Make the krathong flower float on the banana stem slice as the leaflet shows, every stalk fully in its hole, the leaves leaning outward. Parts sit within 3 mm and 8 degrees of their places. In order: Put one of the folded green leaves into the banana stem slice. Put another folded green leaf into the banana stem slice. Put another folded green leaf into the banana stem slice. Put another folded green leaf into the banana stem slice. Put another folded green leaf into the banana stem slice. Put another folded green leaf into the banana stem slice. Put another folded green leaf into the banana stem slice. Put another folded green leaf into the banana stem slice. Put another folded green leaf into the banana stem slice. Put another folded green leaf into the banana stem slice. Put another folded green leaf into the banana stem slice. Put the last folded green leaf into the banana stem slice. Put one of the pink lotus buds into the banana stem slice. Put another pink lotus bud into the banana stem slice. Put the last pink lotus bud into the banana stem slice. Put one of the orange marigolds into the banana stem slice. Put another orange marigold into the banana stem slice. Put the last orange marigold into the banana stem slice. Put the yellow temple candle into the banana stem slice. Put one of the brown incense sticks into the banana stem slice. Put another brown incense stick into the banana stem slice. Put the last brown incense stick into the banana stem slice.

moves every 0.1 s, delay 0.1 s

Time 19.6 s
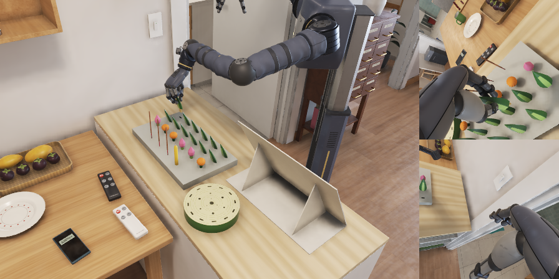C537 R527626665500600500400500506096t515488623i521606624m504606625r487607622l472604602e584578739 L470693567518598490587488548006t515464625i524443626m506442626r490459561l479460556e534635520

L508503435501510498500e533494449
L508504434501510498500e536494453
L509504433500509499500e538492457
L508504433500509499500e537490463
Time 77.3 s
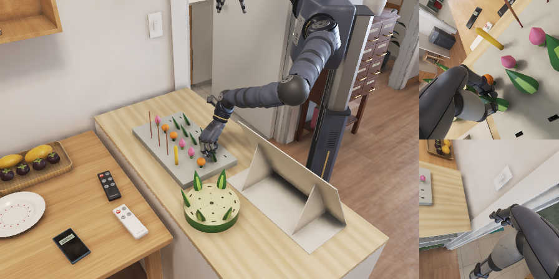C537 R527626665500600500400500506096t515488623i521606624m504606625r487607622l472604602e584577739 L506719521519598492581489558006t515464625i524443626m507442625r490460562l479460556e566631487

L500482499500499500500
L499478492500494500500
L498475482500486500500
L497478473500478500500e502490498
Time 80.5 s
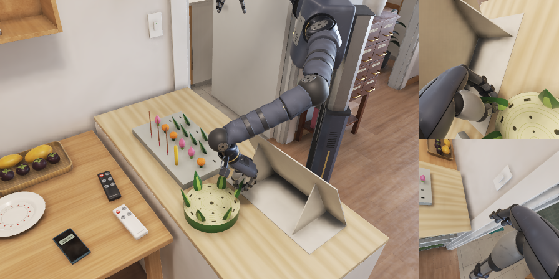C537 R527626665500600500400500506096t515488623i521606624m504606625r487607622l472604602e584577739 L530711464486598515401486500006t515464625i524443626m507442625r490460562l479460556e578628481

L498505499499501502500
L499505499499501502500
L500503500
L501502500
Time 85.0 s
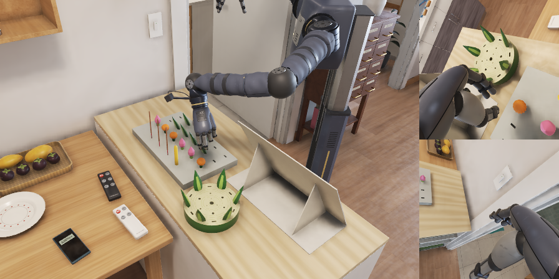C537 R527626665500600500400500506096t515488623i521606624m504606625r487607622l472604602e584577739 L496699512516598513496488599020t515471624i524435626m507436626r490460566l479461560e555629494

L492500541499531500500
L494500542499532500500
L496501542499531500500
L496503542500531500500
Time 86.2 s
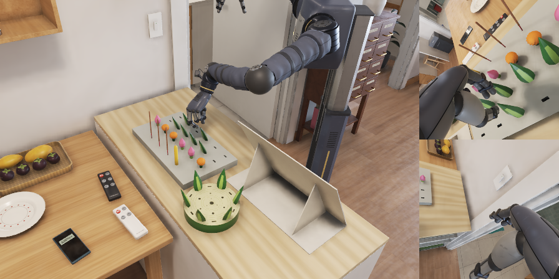C537 R527626665500600500400500506096t515488623i521606624m504606625r487607622l472604602e584577739 L492709554519598492581489558020t515471624i524435626m507436626r490460566l479461560e543633506

hold
hold
hold
L502507502t500498500i500503499m499502499
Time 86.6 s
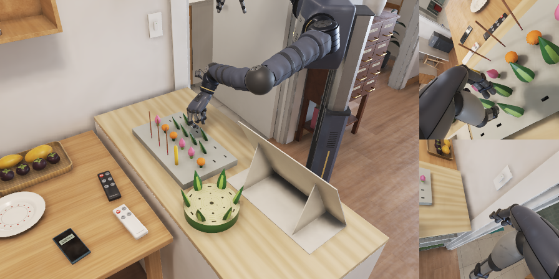C537 R527626665500600500400500506096t515488623i521606624m504606625r487607622l472604602e584577739 L493709554519598492580489558020t515471624i524435626m507436626r490460566l479461560e543633506

L504514503t501489497i499507498m499506498r500500498l500500498
L506520504t500498499i500503499m500502499r501500500l500500499
L506521504t501489497i499506499m500506498r500500498l500500498
L506519504t499503502i500499501m500499501r500500501l500500501e498507505
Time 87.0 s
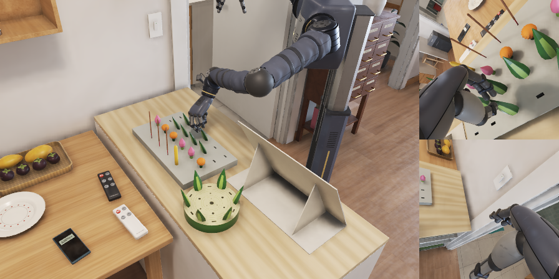C537 R527626665500600500400500506096t515488623i521606624m504606625r487607622l472604602e584577739 L495716556519598492580489559009t515464622i523441624m506440624r490460565l479461558e542637508

L505516504t500497500i500501500m500502500r499500500l501500500
L503511503t501493498i500504499m500504499r500500497l500499498
L503507502t501492498i500504499m500504499r500500497l501500497
L502504501t500497499i500502499r500500497l501500497
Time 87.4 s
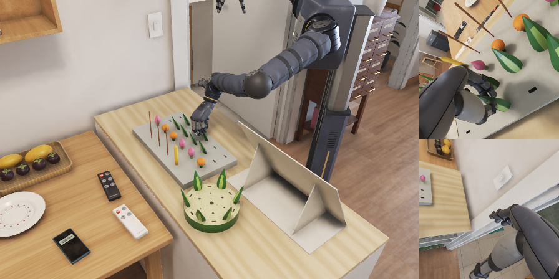C537 R527626665500600500400500506096t515488623i521606624m504606625r487607622l472604602e584577739 L496721557518598492580490559004t515461622i523443624m506441624r490460563l479460557e542639509

L501503500t501500500i499500500m500502500r500500497l501499498
Lt501502501i500499501m500501500l500500498
Lt501502501r500499498l500499498
Ll500500499
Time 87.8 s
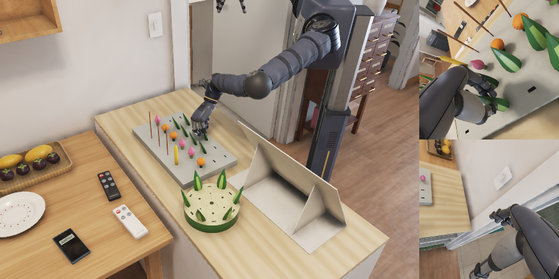C537 R527626665500600500400500506096t515488623i521606624m504606625r487607622l472604602e584577739 L496722557519598492580489559008t516464624i523442625m506441625r490460560l479460554e542639509

Lt500499500i500501500r500499501l500500501
L501499500m500501500
L501497500
L500494500m500502500
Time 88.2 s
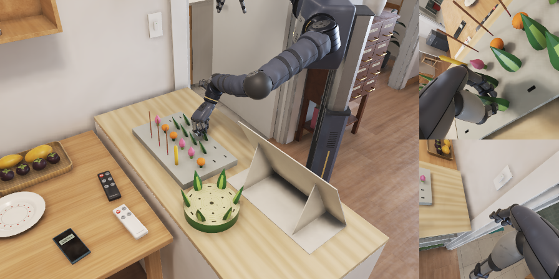C537 R527626665500600500400500506096t515488623i521606624m504606625r487607622l472604602e584577739 L497721557519598492580489558007t516464624i523442625m506441625r490459561l478460555e542639509

L499491500
L500489500t500498500
L500484500i500501500
L500477500
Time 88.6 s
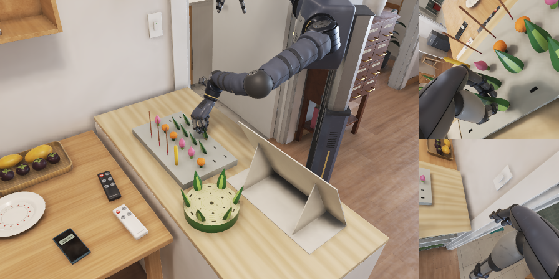C537 R527626665500600500400500506096t515488623i521606624m504606625r487607622l472604602e584577739 L497717557519598492580489558007t516464624i523442625m506442625r490459561l478460555e542637508

L500467499t500497499i500502499m500502499e500482494
L500460496500501500500
L497460480500506500500
L495465462500512499500i500501500
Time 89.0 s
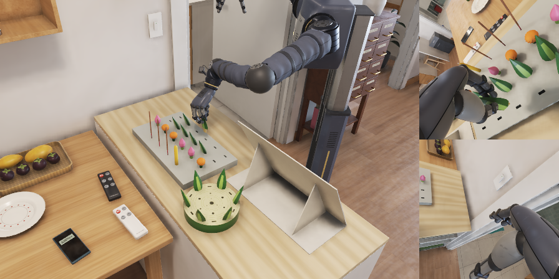C537 R527627665500600500400500506096t515488623i521606624m504606625r487607622l472604602e584577739 L496701554518598491583490556006t516464624i524443625m506443625r490459561l478460555e545629503

L493474447501520499500
L492483439501525499500
L491488435501527499500
L491490434501528500500
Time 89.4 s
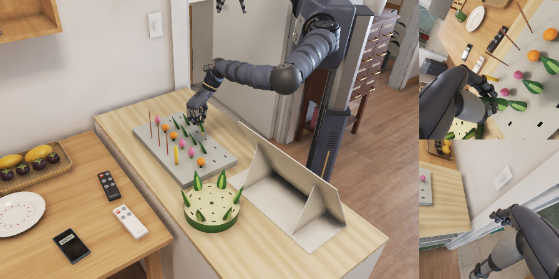C537 R527626665500600500400500506096t515488623i521606624m504606625r487607622l472604602e584577739 L493693529516598487596487525006t516464624i524443625m506443625r490459561l478460555e565622486

L491491435501529500500
L491492436500528499500
L491492439500526499500
L492493443500525500500
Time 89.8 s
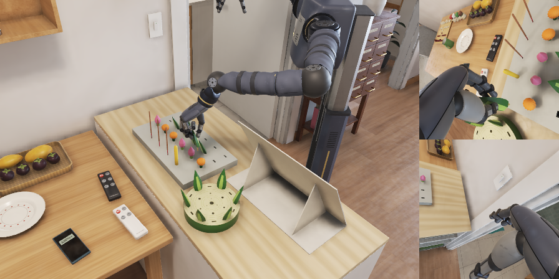C537 R527626665500600500400500506096t515488623i521606624m504606625r487607622l472604602e584577739 L489689502511598483598486485006t516464624i524443625m506443625r490459561l478460555e580620480

L492497444500524500500
L493502442500523499500e494499501
L493511450500519500500e486501504
L495526465500512501500
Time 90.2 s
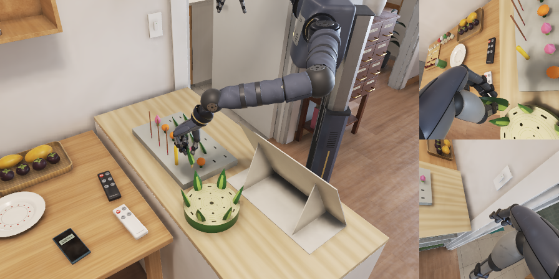C537 R527626665500600500400500506096t515488623i521606624m504606625r487607622l472604602e584577739 L485690478506598481588486455006t516464624i524443625m506443625r490459561l478460555e579620480

L497539480499506500500
L499541492
L500535499
L501528501
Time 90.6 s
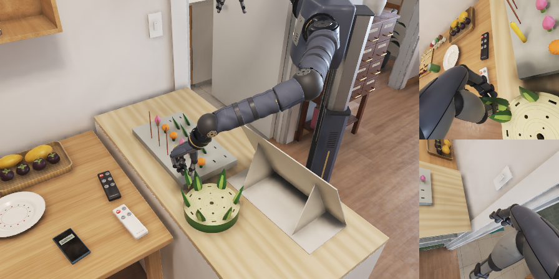C537 R527626665500600500400500506096t515488623i521606624m504606625r487607622l472604602e584577739 L484706472505598480586486451006t516464624i524443625m506443625r490459561l478460555e573625483

L501519501
L501509500
hold
hold
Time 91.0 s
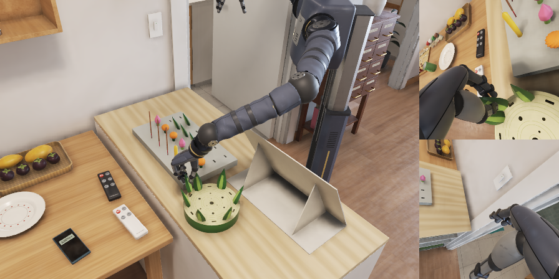C537 R527626665500600500400500506096t515488623i521606624m504606625r487607622l472604602e584577739 L485711472505598479586486451006t516464624i524443625m506443625r490459561l478460555e572627484

L500500501501502499500
L500500502502504499500
L501500503502505498500
L501500501501504498500
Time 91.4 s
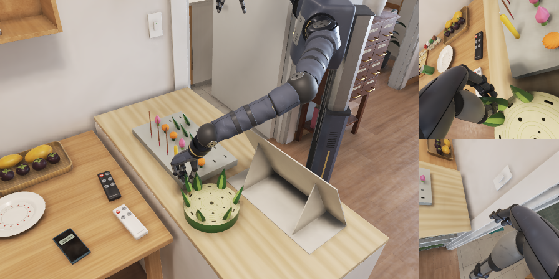C537 R527626665500600500400500506096t515488623i521606624m504606625r487607622l472604602e584577739 L485711473505598481583485447006t516464624i524443625m506443625r490459561l478460555e570628484

L501500501
hold
hold
hold
L501501500
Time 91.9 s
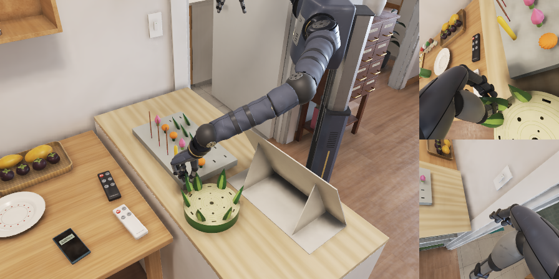C537 R527626665500600500400500506096t515488623i521606624m504606625r487607622l472604602e584577739 L485711473506598481582485445006t516464624i524443625m506443625r490459561l478460555e570628485

L501503500500501500500
L501504500
L500503500
L499503499
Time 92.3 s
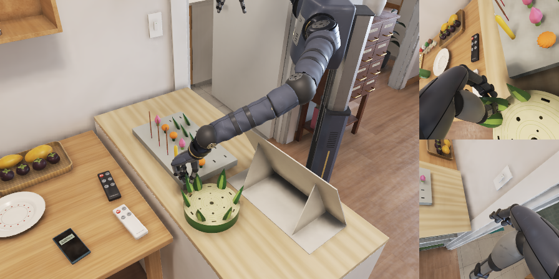C537 R527626665500600500400500506096t515488623i521606624m504606625r487607622l472604602e584577739 L485713473506598481582485444006t516464624i524443625m506443625r490459561l478460555e570629485

L499504499
L499505500
L500504500
hold
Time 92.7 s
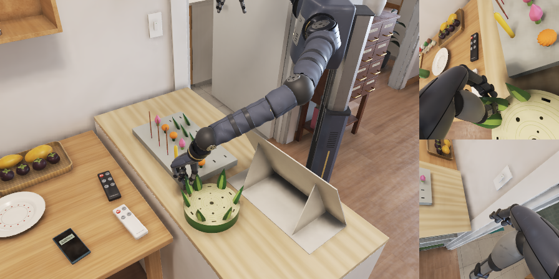C537 R527626665500600500400500506096t515488623i521606624m504606625r487607622l472604602e584577739 L485714473506598481582485444006t516464624i524443625m506443625r490459561l478460555e569630485

hold
hold
L500505501
L500509501
L500511500
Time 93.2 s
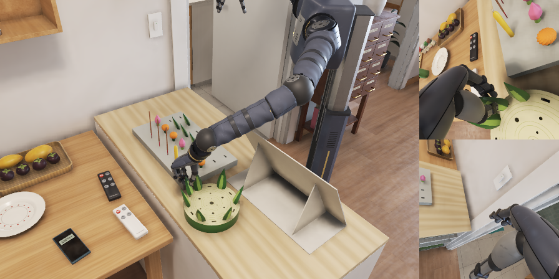C537 R527626665500600500400500506096t515488623i521606624m504606625r487607622l472604602e584577739 L485716473506598481582485444006t516464624i524443625m506443625r490459561l478460555e568631486

L500509500
L500505500
L501502500
L501500500
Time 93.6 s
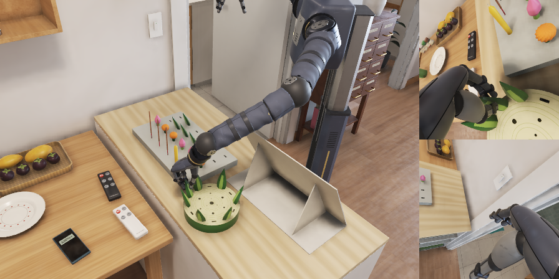C537 R527626665500600500400500506096t515488623i521606624m504606625r487607622l472604602e584577739 L485719473506598481582485444006t516464624i524443625m506443625r490459561l478460555e567633487

hold
hold
L500499500t500499500i500501500m500501500
Lt500501500i500499500m500499500
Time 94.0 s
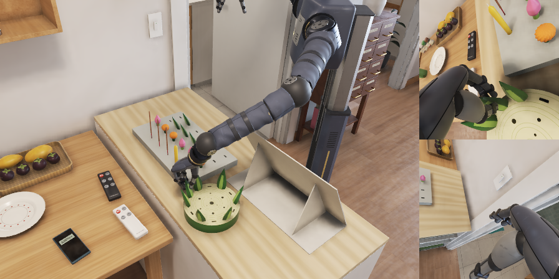C537 R527626665500600500400500506096t515488623i521606624m504606625r487607622l472604602e584577739 L485719473506598481582485444006t516464624i524443625m506443625r490459561l478460555e568633487

L500498500t500502500i500498500m500498500
L500496500t500504500i500496500m500496500
L498491501t500505500i500495500m500495500
L497486502i500495500r500500502l500500502e500491498
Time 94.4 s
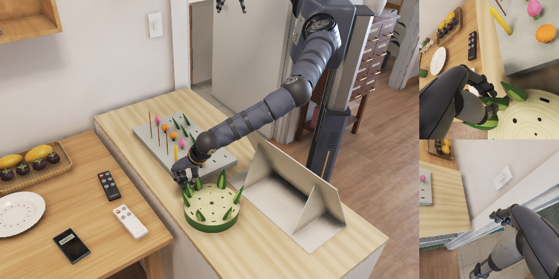C537 R527626665500600500400500506096t515488623i521606624m504606625r487607622l472604602e584577739 L485717473506598481582485444013t515468624i524440625m506439625r490459561l478460555e568632486

L495481502m500497500l500501503e499489498
L493475504i500498500r500500502l501501503
L492469512500498500500r500500502l501501502
L493466521500495500500r500500502
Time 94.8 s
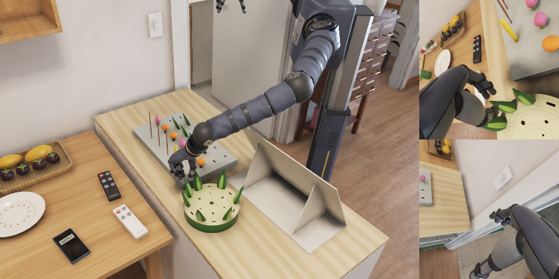C537 R527626665500600500400500506096t515488623i521606624m504606625r487607622l472604602e584577739 L482707476506598481582485445019t515470624i524436625m507436625r490459564l479461558e569626485

L496474534500489500500l500500501
L500484545499483501500r500501501l500500501
L502492551499480501500r500501501
L503496551500478501500
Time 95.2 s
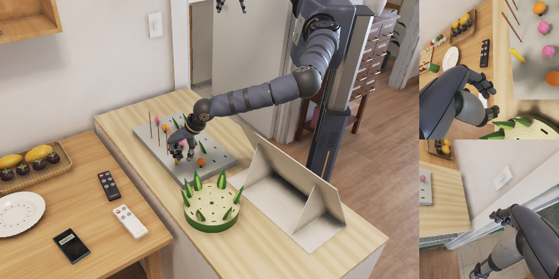C537 R527626665500600500400500506096t515488623i521606624m504606625r487607622l472604602e584577739 L482699493509598482592485464019t516470624i524436625m507436625r490460565l479461559e573621483

L503500551500478501500
L502500554500476501500
L500501558499474501500e477511512
L494501562499472502500e465514520
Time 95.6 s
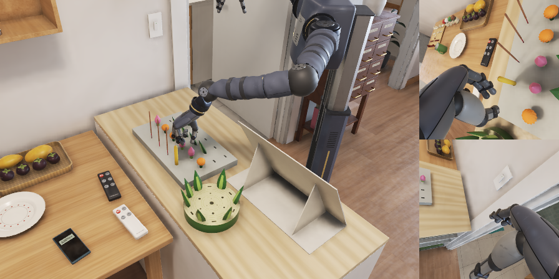C537 R527626665500600500400500506096t515488623i521606624m504606625r487607622l472604602e584577739 L483699517513598485599486498019t516470624i524436625m507436625r490460566l479461559e567623485

L489502564499470501500
L482502563498470501500t499501500
L477504560498471501500
L478508554499475501500e452511553
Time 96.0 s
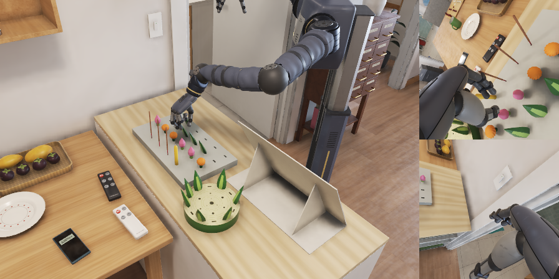C537 R527626665500600500400500506096t515488623i521606624m504606625r487607622l472604602e584577739 L476700543517598489591489540020t515471624i524436625m507436625r490460566l479461559e545629502

L483512547499481500500
L491516535499488500500
L499521523500494500500
L502517511500497500500
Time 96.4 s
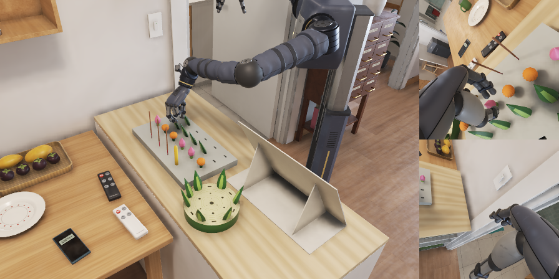C537 R527626665500600500400500506096t515488623i521606624m504606625r487607622l472604602e584577739 L471707559519598492581489558020t515471624i524436625m507436625r490460566l479461559e534634519

hold
L500501500
hold
L500500501
hold
